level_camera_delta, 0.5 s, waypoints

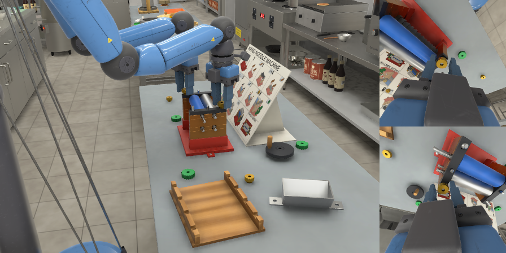R 85 438 1107, 0 100 1, -69 0 73, 36. L -32 440 1243, 0 100 0, -69 0 73, 35. Base. Camera 600, -2 42 91, 100 4 0

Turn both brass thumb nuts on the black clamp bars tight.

R499500499500451500500 L501500499500451500500 B500500500
